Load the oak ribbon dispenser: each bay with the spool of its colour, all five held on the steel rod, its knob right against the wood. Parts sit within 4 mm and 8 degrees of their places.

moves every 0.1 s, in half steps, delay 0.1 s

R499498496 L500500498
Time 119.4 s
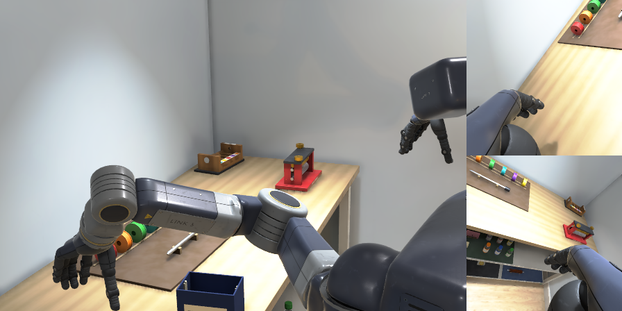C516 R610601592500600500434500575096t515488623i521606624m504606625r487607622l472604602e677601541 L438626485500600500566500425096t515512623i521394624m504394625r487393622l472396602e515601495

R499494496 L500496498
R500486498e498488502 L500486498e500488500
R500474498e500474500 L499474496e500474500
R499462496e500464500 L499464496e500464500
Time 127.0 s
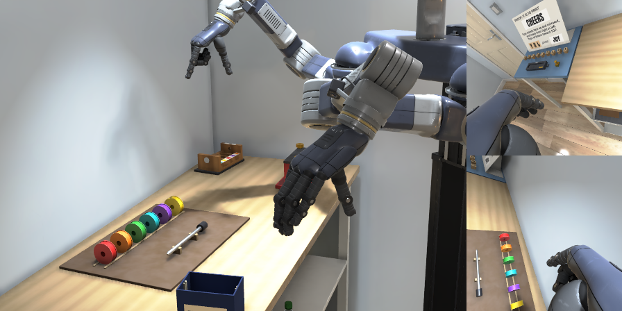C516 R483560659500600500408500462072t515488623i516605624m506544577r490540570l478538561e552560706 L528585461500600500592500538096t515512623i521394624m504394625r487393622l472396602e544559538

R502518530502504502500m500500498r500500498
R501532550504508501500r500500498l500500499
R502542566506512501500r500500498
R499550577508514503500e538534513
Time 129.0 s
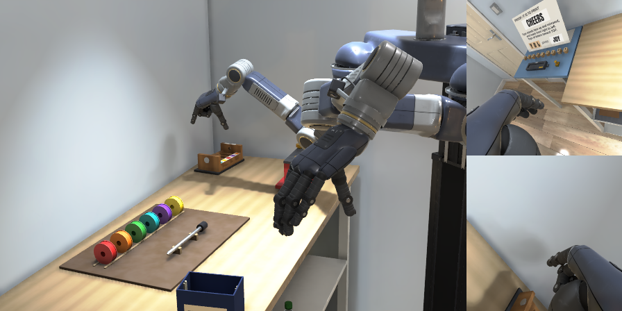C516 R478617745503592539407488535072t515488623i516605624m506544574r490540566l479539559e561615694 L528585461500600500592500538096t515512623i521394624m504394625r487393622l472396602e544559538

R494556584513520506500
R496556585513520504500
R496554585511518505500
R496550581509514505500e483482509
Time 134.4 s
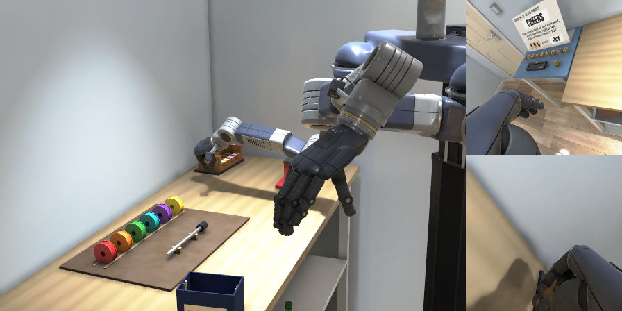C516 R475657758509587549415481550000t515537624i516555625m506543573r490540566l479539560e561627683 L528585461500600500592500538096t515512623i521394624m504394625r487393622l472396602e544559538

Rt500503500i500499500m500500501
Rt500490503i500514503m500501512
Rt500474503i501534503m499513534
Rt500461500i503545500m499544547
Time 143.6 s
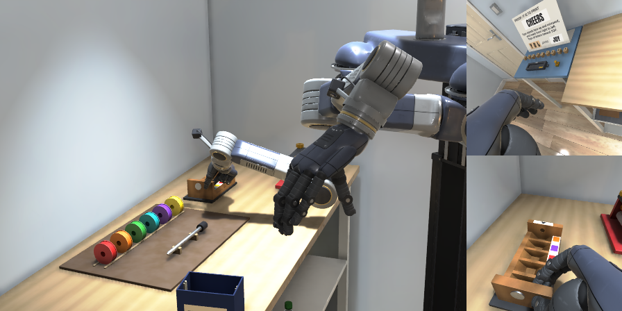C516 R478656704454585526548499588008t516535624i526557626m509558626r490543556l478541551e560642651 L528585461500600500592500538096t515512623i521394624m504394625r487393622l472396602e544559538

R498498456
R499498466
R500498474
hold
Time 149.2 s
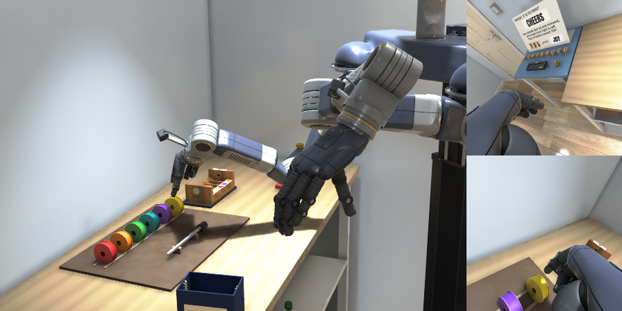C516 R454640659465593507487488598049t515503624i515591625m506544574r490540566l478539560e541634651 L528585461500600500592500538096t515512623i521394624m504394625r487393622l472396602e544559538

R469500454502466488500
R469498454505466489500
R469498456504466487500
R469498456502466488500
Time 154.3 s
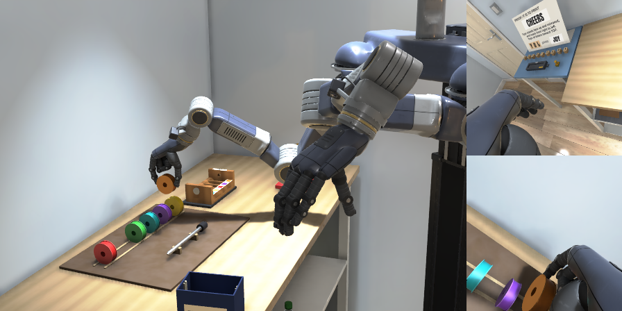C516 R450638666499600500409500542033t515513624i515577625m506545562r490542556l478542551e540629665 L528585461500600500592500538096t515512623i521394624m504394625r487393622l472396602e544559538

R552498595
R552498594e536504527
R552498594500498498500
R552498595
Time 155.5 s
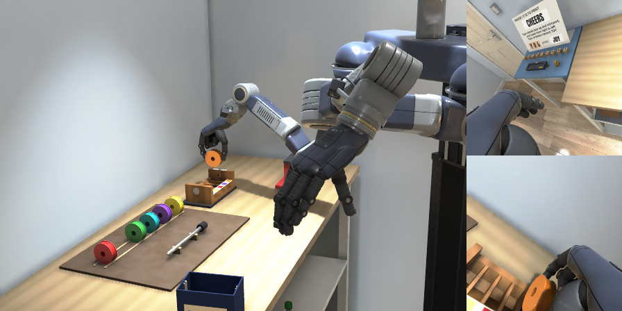C516 R482638728500600500409500542033t515513625i515577625m506545562r490543556l478542551e558628680 L528585461500600500592500538096t515512623i521394624m504394625r487393622l472396602e544559538

R507506509
hold
hold
R504496497
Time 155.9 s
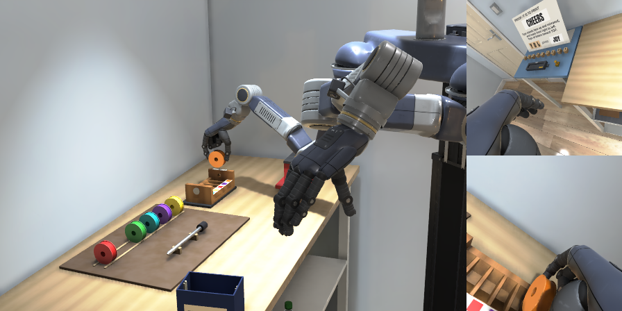C516 R484640731500600500409500542033t515513625i515577625m506545562r490543556l478542551e559628680 L528585461500600500592500538096t515512623i521394624m504394625r487393622l472396602e544559538

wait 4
R502498498
hold
hold
hold
R500518500498500502500e508504499
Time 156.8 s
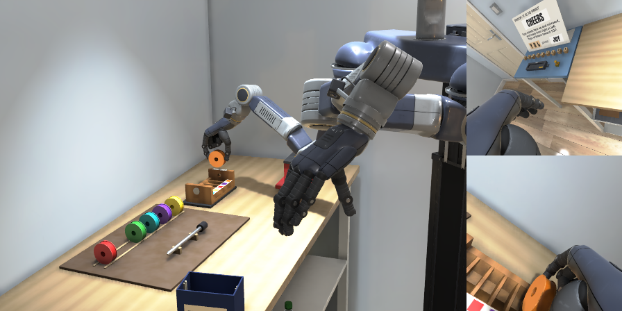C516 R484640731500600500409500542033t515513625i515577625m506545562r490543556l478542551e559628680 L528585461500600500592500538096t515512623i521394624m504394625r487393622l472396602e544559538

R498540502
R500550502
R500548500
R502540500
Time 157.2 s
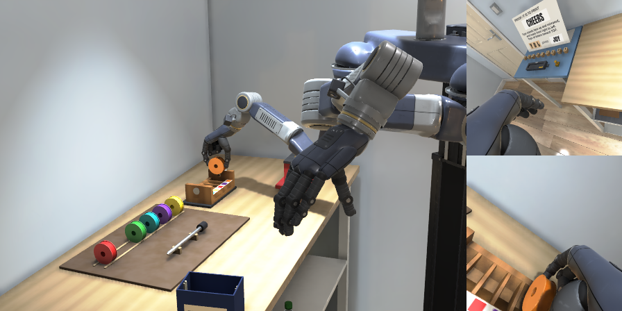C516 R483648731500600499409500542033t515513625i515577625m506545562r490543556l478542551e561630679 L528585461500600500592500538096t515512623i521394624m504394625r487393622l472396602e544559538

R502530502
R504520499
R504510499
R502504500
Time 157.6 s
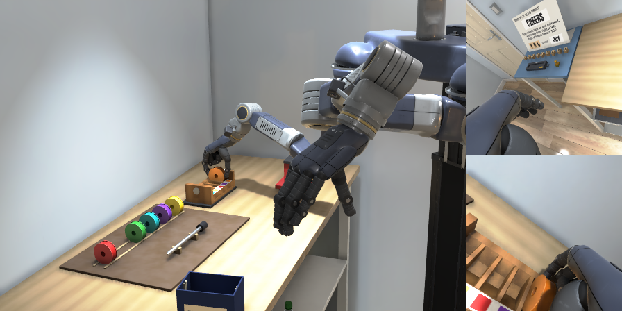C516 R483655732500600499409500542033t515513625i515577625m506545562r490543556l478542551e562632676 L528585461500600500592500538096t515512623i521394624m504394625r487393622l472396602e544559538

R502500500
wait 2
Rt501510499i501491499
Rt500501500i500500501
Rt500498500i500501500
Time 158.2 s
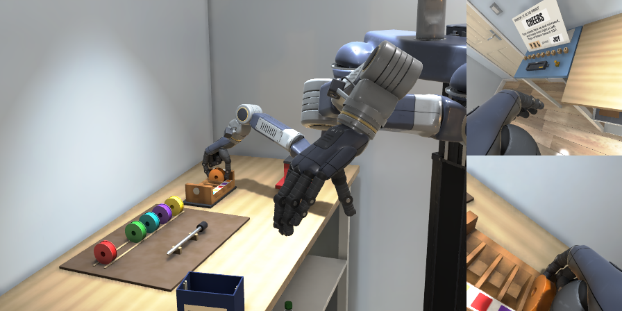C516 R483656732499600500409500542034t515512625i515577625m506545562r490543556l478542551e562632676 L528585461500600500592500538096t515512623i521394624m504394625r487393622l472396602e544559538

Rt500497500i500502500
Rt500496500i500503499
Rt500493500i500509500m500499503r500499502l500499501
Rt500492500i500512500m500499507r500500504l501497503
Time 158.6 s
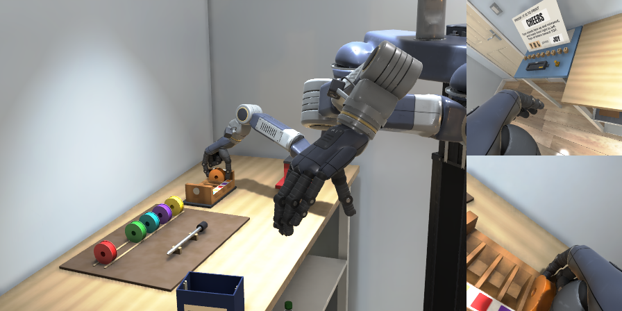C516 R483656732499600500409500542038t514509625i515579625m506545562r490543556l478542551e562632676 L528585461500600500592500538096t515512623i521394624m504394625r487393622l472396602e544559538

Rt500495500i500509500m500498507r500499504l500499504
Rm500499507r500497504l500499503
Rm500500505r500497504l500499506
R502486498m500501504r500498504
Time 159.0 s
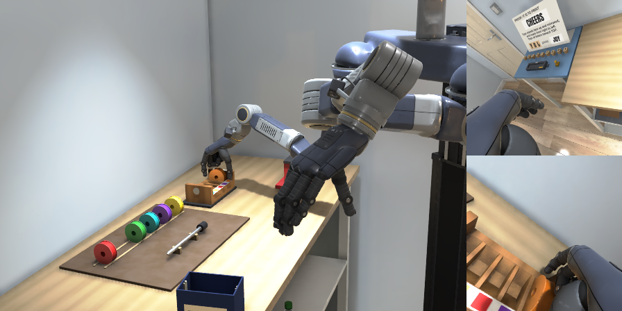C516 R483656732499600500409500542050t514502625i515591625m506543570r490541561l478540554e562632676 L528585461500600500592500538096t515512623i521394624m504394625r487393622l472396602e544559538

R502466498r500500502
R499446490r500500502
R490432473
R477440451r500500502
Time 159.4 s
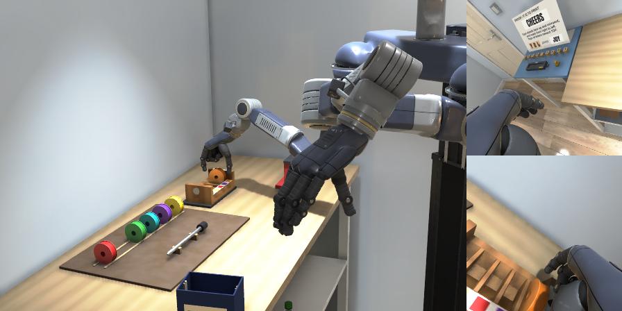C516 R483649731499600500409499542050t514502625i515591625m506544574r490540564l478539559e561631677 L528585461500600500592500538096t515512623i521394624m504394625r487393622l472396602e544559538

R463462429r500501501
R455482414e482502486
R452494408
R453498410
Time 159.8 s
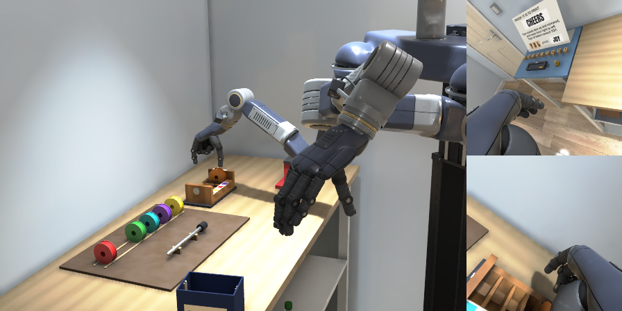C516 R475641716499600500409500542050t514502625i515591625m506544574r490540566l478539559e557631676 L528585461500600500592500538096t515512623i521394624m504394625r487393622l472396602e544559538

R453498410
R453498410500502500500
R453498410
R452498408
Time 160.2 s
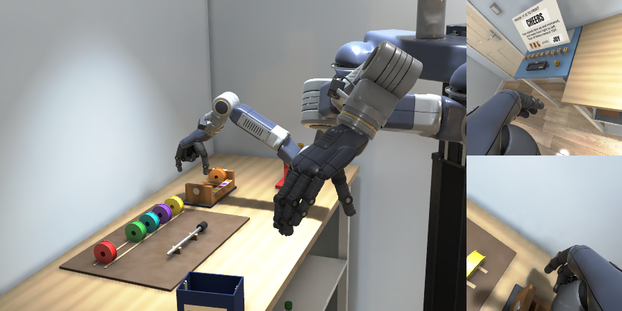C516 R464641696500600500409500542050t514502625i515591625m506544574r490540566l478539559e552632671 L528585461500600500592500538096t515512623i521394624m504394625r487393622l472396602e544559538

R453498410
R453498410e462486487
R453498410500500500500
R456504418
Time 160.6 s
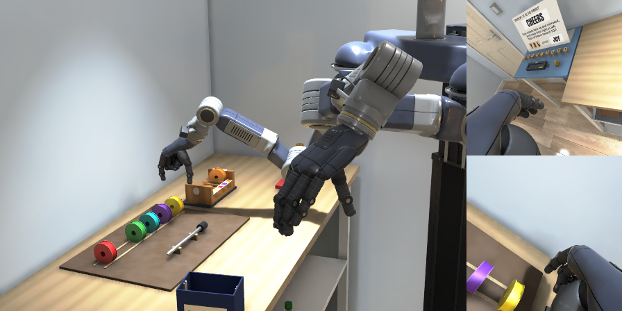C516 R453641676500600500410500543050t514502625i515591625m506544574r490540566l478539559e544630667 L528585461500600500592500538096t515512623i521394624m504394625r487393622l472396602e544559538

R463516425
R474524443
R488532471
R497528490
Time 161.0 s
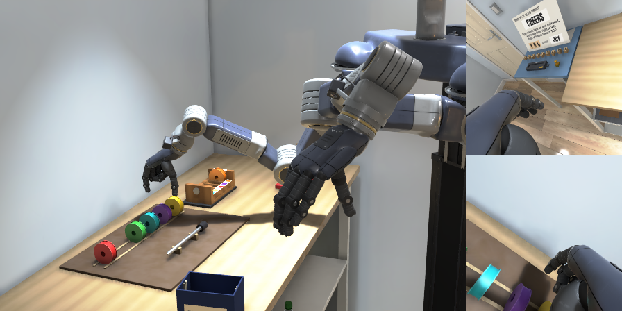C516 R445644660500600500410500543050t514502625i515591625m506544574r490540566l478539559e537628662 L528585461500600500592500538096t515512623i521394624m504394625r487393622l472396602e544559538

hold
hold
hold
R506518501t500503500i500496500
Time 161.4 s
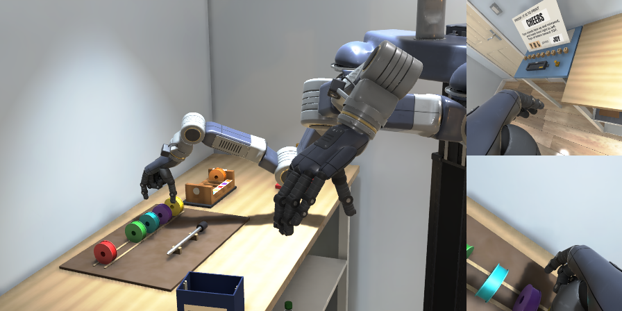C516 R444648659500600500410500543050t514502625i515591625m506544574r490540566l478539559e538629661 L528585461500600500592500538096t515512623i521394624m504394625r487393622l472396602e544559538

R508536503t500504500i500495500
R508542503i500495500
R506536501t500504500i500495500
R504526501t500504500i500495500
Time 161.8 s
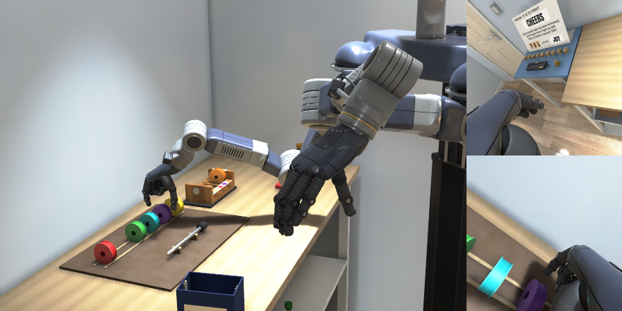C516 R445654659500600500410500543045t514505625i515586625m506544574r490540566l478539559e541632660 L528585461500600500592500538096t515512623i521394624m504394625r487393622l472396602e544559538

R502518500i500495500
R502508500t500503500i500495500
Rt500503500i500495500
Rt500503500i500495500
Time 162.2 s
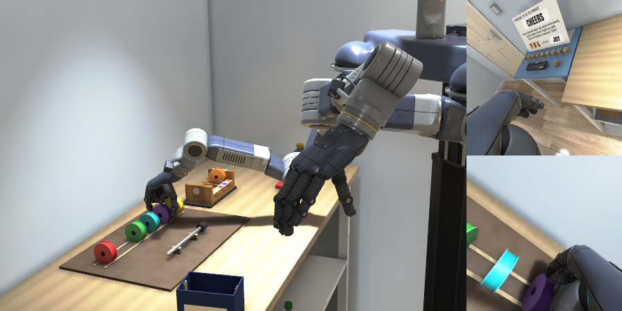C516 R445659659500600500410500543038t515509625i515580625m506544574r490540566l478539559e543633659 L528585461500600500592500538096t515512623i521394624m504394625r487393622l472396602e544559538

Rt500504500i500495500
Rt501502500i501497500
Rt501509500i501491499m500500498r500500498l501501499
Rt502516498i502484497m500500497r500500497l501501497
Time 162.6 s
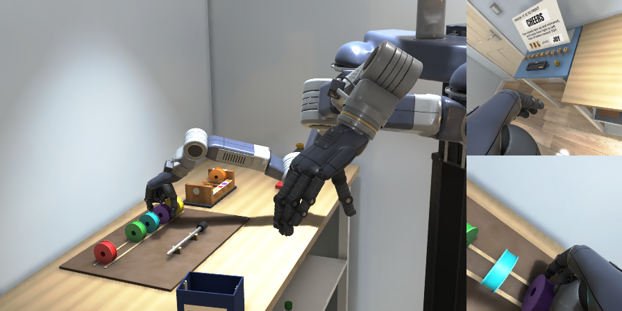C516 R445659659500600500410500543035t515510625i515578626m506544574r490540566l478539559e543633659 L528585461500600500592500538096t515512623i521394624m504394625r487393622l472396602e544559538

R502496500t501517498i502483497m500500497
R502480500t501519497i502482496m500500497r500500497
R502462500m500500497r500500497l500500498e486488512
R504442499m500500497l500500498
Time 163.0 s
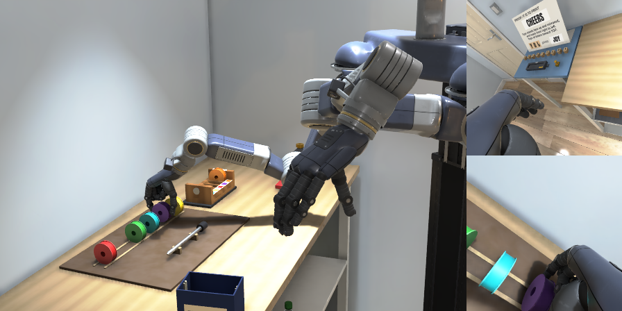C516 R445656659500600500410500543033t515512624i516576625m506544570r490540562l479540556e543632659 L528585461500600500592500538096t515512623i521394624m504394625r487393622l472396602e544559538

R507428505m500500497r500500497l500501498
R515424522
R527432545m500500497r500501497l500501498
R540456567
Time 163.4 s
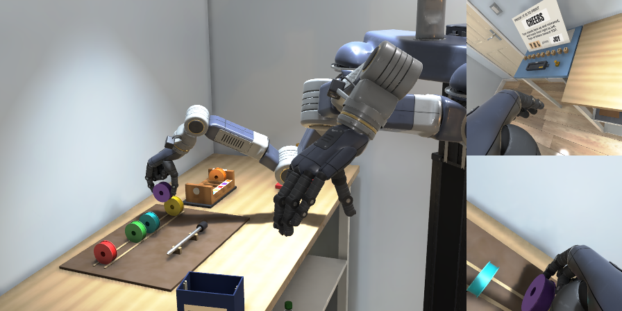C516 R447641663500600500410500543033t515512624i516576625m506544567r490540559l479541554e539629663 L528585461500600500592500538096t515512623i521394624m504394625r487393622l472396602e544559538

R548480580500498498500m500500497l500501498
R551494586m500501498r499501498l500501498
R549498586e538508525
R549500586e536506525
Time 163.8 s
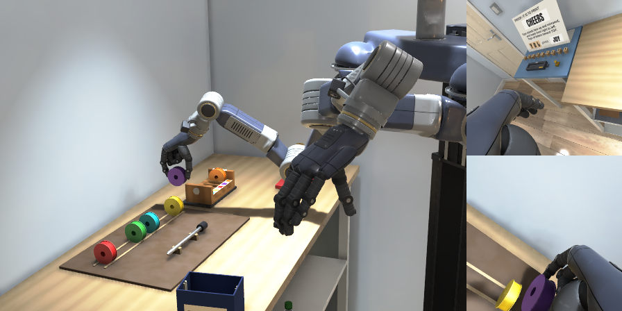C516 R457637681500600500409500542033t515512624i516576625m506544563r490542557l478542551e544630668 L528585461500600500592500538096t515512623i521394624m504394625r487393622l472396602e544559538

R551500586e533504519
R551498586e531502518
R551498586e527500518
R551498586e525498521
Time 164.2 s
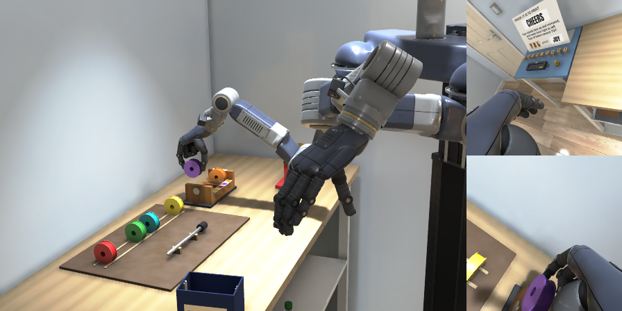C516 R467638700500600500409500542034t515512624i516576625m506545563r490542556l478542551e552630673 L528585461500600500592500538096t515512623i521394624m504394625r487393622l472396602e544559538

R551498584
R545498576502498500500
R540502567
R531508548
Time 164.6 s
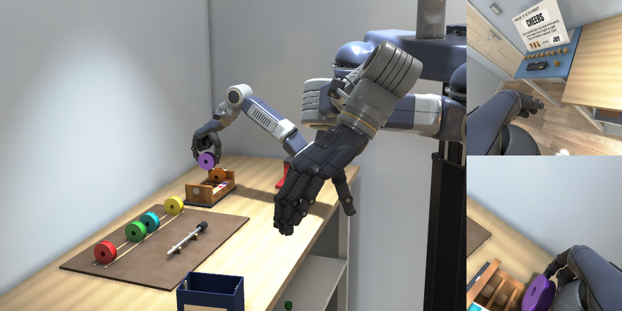C516 R477638718500600500409500541034t515512624i516576625m506545563r490542556l478542551e556630677 L528585461500600500592500538096t515512623i521394624m504394625r487393622l472396602e544559538

R520512529
R510508513
R505502503
hold
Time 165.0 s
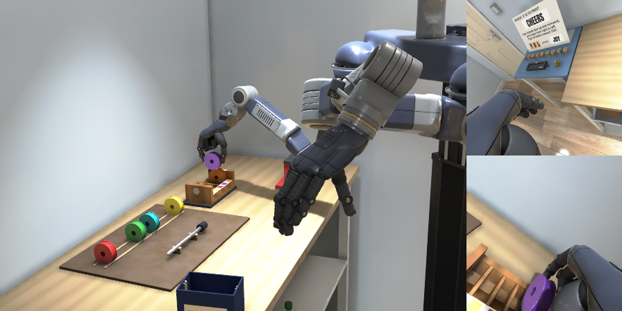C516 R480640724501600500409500541034t515512624i516576625m506545563r490542556l478542551e559629678 L528585461500600500592500538096t515512623i521394624m504394625r487393622l472396602e544559538

hold
R500518500502502502500
R498540500502504502500
R500552500
R502550500
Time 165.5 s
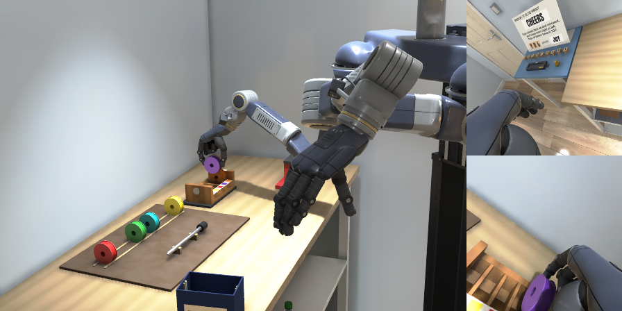C516 R480645725500600501409499543034t515512624i516576625m506545563r490542556l478542551e559631676 L528585461500600500592500538096t515512623i521394624m504394625r487393622l472396602e544559538

R502542500
R502530500
R502520498
R504512497
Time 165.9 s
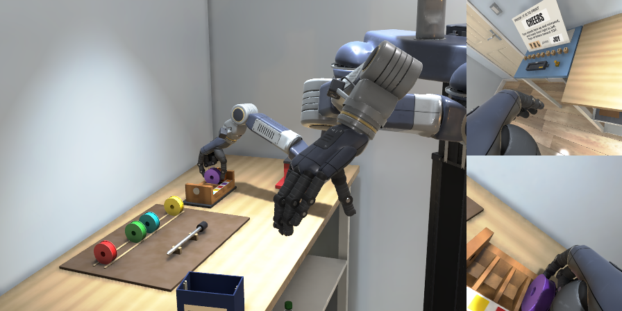C516 R480654725500600501410500543034t515512624i516576625m506545563r490542556l478542551e561634673 L528585461500600500592500538096t515512623i521394624m504394625r487393622l472396602e544559538

hold
hold
R502498500
hold
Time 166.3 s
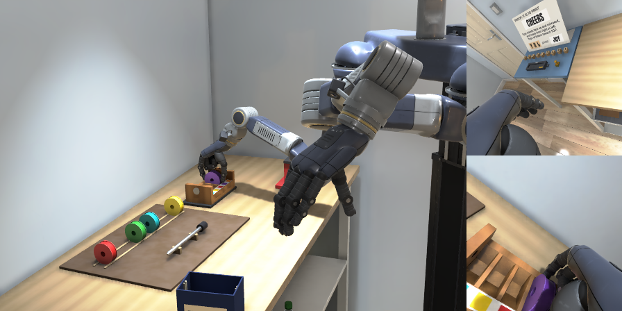C516 R480656725500600501410499543034t515512624i516576625m506545563r490542556l478542551e562634672 L528585461500600500592500538096t515512623i521394624m504394625r487393622l472396602e544559538

Rt501514499i501486498r500501500
Rt500505500i500495500
Rt500499500i500501500r500499500
Rt500498500i500502500r500499500
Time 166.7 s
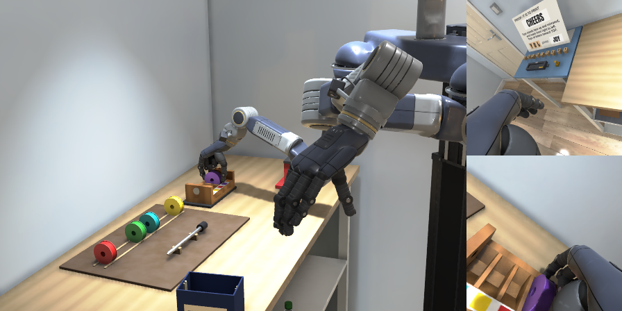C516 R480656725500600501410499543034t515511624i515576625m506545563r490542556l478542551e562634672 L528585461500600500592500538096t515512623i521394624m504394625r487393622l472396602e544559538

Rt500497500i500503500
Rt500496500i500504500
Rt500491500i500512500m500499505r500498502l500498504
Rt500494500m500500506r500499506l500499503
Rm500500506l501498506
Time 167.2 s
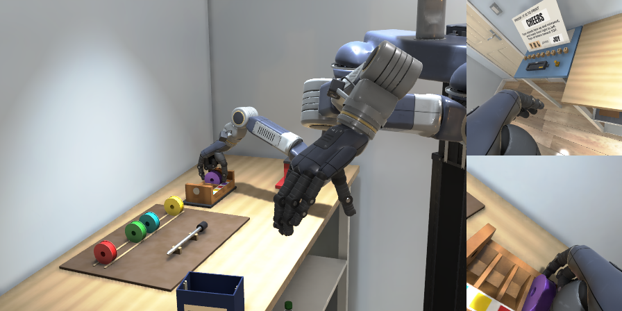C516 R480656725500600501410499543043t515506624i515583625m506544564r490541557l478541552e562634672 L528585461500600500592500538096t515512623i521394624m504394625r487393622l472396602e544559538

Rm500500506r500500504l500500503
R502494498m500499505r500500502l500500503
R502476498r500500502l500500502
R501454496r500500502e495488519
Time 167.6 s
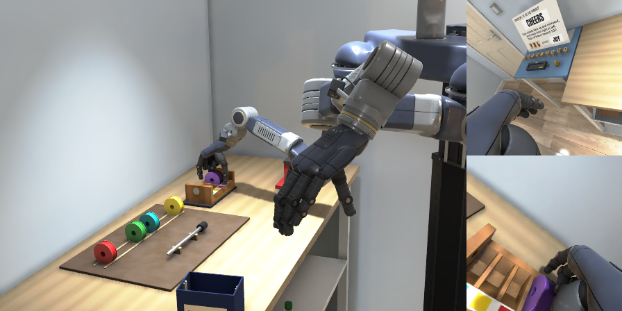C516 R480656725500600501410499543050t515502624i515590625m506544572r490540562l478540557e561634672 L528585461500600500592500538096t515512623i521394624m504394625r487393622l472396602e544559538

R493436481m500500501r500500502
R484432462r500500502l501500501
R472450435502500500500
R463474414503500504500l500499501
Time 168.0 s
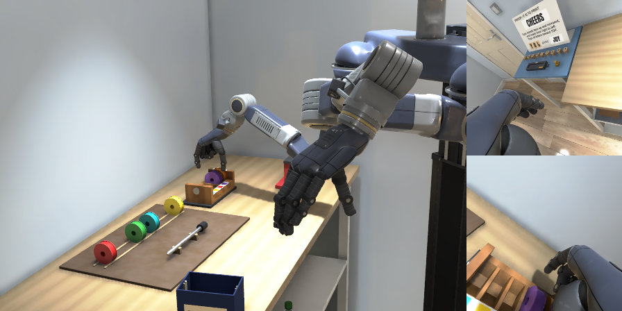C516 R478644720500600502410499543050t515502624i515590625m506543574r490540565l478540559e559632675 L528585461500600500592500538096t515512623i521394624m504394625r487393622l472396602e544559538

R460490405503500506500l500499501
R460496405503500508500
R460498405503500510500
R460498403503500510500
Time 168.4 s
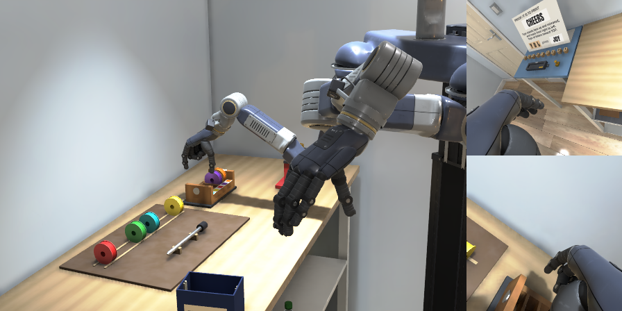C516 R469641701496600504410495543050t515502624i515590625m506543574r490540566l478539560e556634669 L528585461500600500592500538096t515512623i521394624m504394625r487393622l472396602e544559538

R458498403503500510500e489506477
R458498405503498510500e487504482
R460500405503498510500e485504478
R460500403504500512500e480502477
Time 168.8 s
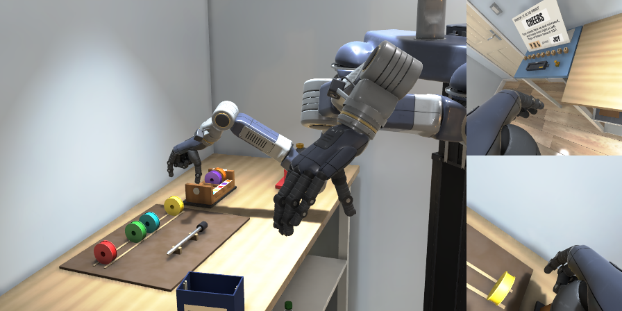C516 R459640679489599507410487542050t515502624i515590625m506543574r490540566l479539560e554636663 L528585461500600500592500538096t515512623i521394624m504394625r487393622l472396602e544559538

R460498403506500511500
R460498405506500511500
R460498405504500514500
R460500405504498512500
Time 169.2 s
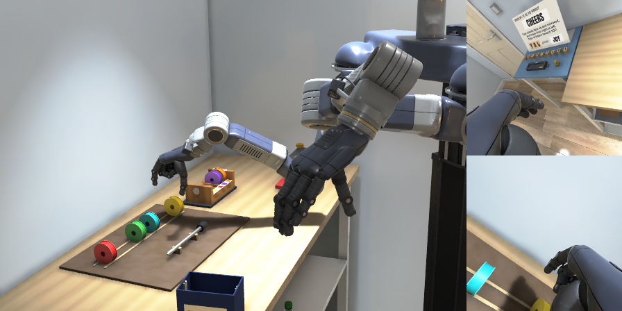C516 R449640658481598511412478542050t515502624i515590625m506543574r490540566l479539560e549636658 L528585461500600500592500538096t515512623i521394624m504394625r487393622l472396602e544559538

R460500405506498511500
R458498405506500511500
R458498405504500512500e450476475
R460498405503500510500
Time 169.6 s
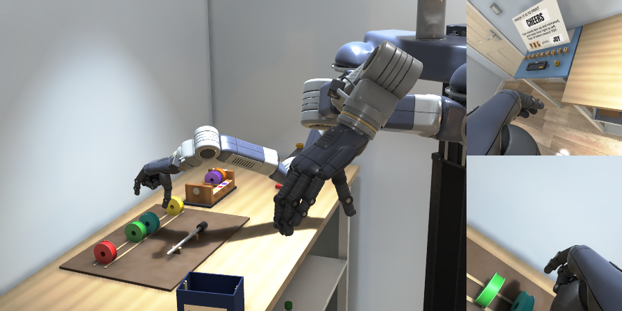C516 R440641637472595514414469540050t515502624i515590625m506543574r490540566l479539560e541634652 L528585461500600500592500538096t515512623i521394624m504394625r487393622l472396602e544559538

R460498405503500510500
R460498405503500510500
R460500405503498508500
R460502407503498508500
